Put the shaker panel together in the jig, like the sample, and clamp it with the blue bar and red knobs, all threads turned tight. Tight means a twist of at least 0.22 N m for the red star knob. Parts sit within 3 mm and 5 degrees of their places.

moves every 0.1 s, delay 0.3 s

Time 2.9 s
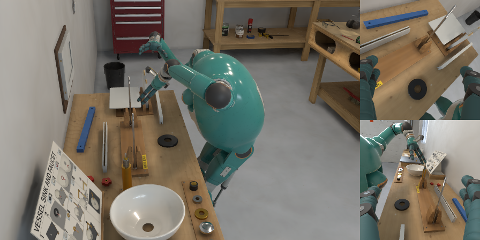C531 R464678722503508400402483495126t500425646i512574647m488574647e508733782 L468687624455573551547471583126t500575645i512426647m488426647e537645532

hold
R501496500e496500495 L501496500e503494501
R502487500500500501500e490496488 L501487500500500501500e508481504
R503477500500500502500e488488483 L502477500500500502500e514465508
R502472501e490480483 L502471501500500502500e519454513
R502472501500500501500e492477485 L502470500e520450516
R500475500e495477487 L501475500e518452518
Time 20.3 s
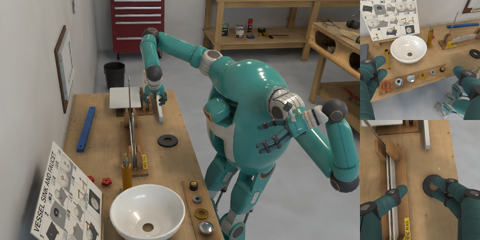C531 R472707636497586551599496512040t500471645i512528647m488528647e465640680 L569661495417553515518501598109t500564645i512437647m488437647e644699490

B500468474
B500466471
B499465470
B499463469
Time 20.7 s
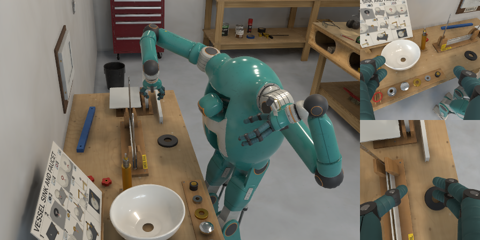C531 R469707653501586551600496505040t500471645i512528647m488528647e465640699 L556661506418553520525501597109t500564645i512437647m488437647e630699496

B499462468
B499461467
B498461467
B499461467
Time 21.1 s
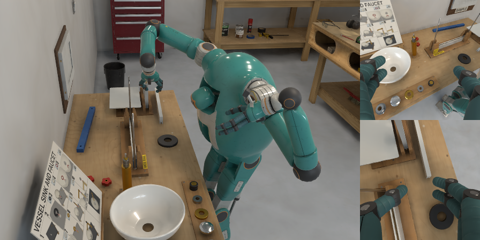C531 R467707676505586551600496496040t500471645i512528647m488528647e467640722 L540661522420553528533501594109t500564645i512437647m488437647e612699505

B499461468
B499462468
B499462469
B499464469
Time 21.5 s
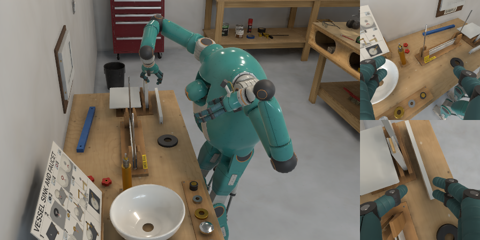C531 R466707702510586550599496486040t500471645i512528647m488528647e471640747 L524661541423553536543501590109t500564645i512437647m488437647e595699517

B499465471
B499468473
B499470475
B499472476
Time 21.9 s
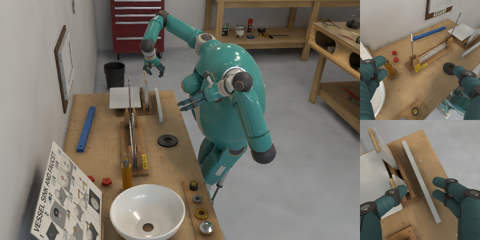C531 R468707725515586549597496477040t500471645i512528647m488528647e478640770 L511661560427553543551501586109t500564645i512437647m488437647e579699529

B500475479
B500478482
B500482485
B500485487
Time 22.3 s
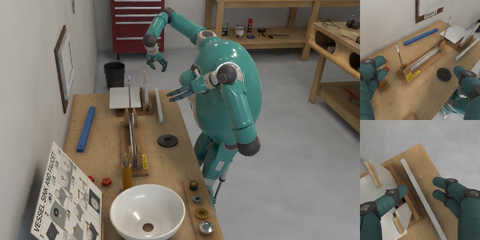C531 R472707744519586548595496470040t500471645i512528647m488528647e484640787 L502661576430553548557501582109t500564645i512437647m488437647e568699540

B500489490
B500492493
hold
hold
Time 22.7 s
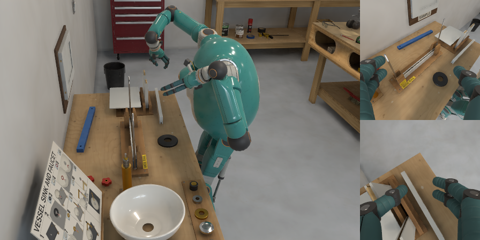C531 R474707755521586547594496466040t500471645i512528647m488528647e488640797 L497661586432553551561501580109t500564645i512437647m488437647e562699546

hold
hold
hold
hold
